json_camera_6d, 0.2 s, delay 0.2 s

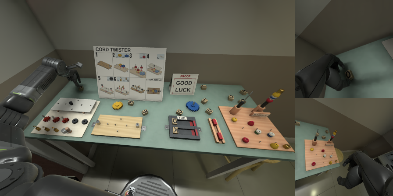R 498 123 271, -1 68 73, 77 -46 44, 23, tips 15 21 124, 16 73 125, 6 43 74, -10 41 66, -22 39 59. L -467 -99 742, 0 69 73, 30 69 -66, 23, tips 15 -21 124, 15 -73 125, 6 -44 74, -10 -40 66, -21 -39 60. Base. Head 14 45. Camera 525, -1 -69 -73
{"right": {"position": [0.498, 0.123, 0.271], "rotation": [-0.639, -0.564, 0.523, 0.769, -0.463, 0.440], "gripper": 0.023, "thumb": [0.015, 0.021, 0.124], "index": [0.016, 0.073, 0.125], "middle": [0.006, 0.043, 0.074], "ring": [-0.010, 0.041, 0.066], "little": [-0.022, 0.039, 0.059]}, "left": {"position": [-0.467, -0.099, 0.742], "rotation": [0.955, -0.219, 0.202, 0.298, 0.693, -0.657], "gripper": 0.023, "thumb": [0.015, -0.021, 0.124], "index": [0.015, -0.073, 0.125], "middle": [0.006, -0.044, 0.074], "ring": [-0.010, -0.040, 0.066], "little": [-0.021, -0.039, 0.060]}, "base": [0.000, 0.000, 0.000], "head": [0.248, 0.784]}

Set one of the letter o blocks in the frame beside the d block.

{"right": {"position": [0.501, 0.124, 0.268], "rotation": [-0.661, -0.544, 0.516, 0.750, -0.481, 0.454], "gripper": 0.023, "thumb": [0.015, 0.021, 0.124], "index": [0.015, 0.073, 0.125], "middle": [0.006, 0.043, 0.074], "ring": [-0.010, 0.041, 0.066], "little": [-0.021, 0.039, 0.060]}, "left": {"position": [-0.470, -0.097, 0.747], "rotation": [0.951, -0.228, 0.210, 0.310, 0.694, -0.650], "gripper": 0.023, "thumb": [0.015, -0.020, 0.124], "index": [0.015, -0.073, 0.125], "middle": [0.006, -0.044, 0.074], "ring": [-0.010, -0.040, 0.066], "little": [-0.021, -0.039, 0.060]}, "base": [0.000, 0.000, 0.000], "head": [0.246, 0.784]}
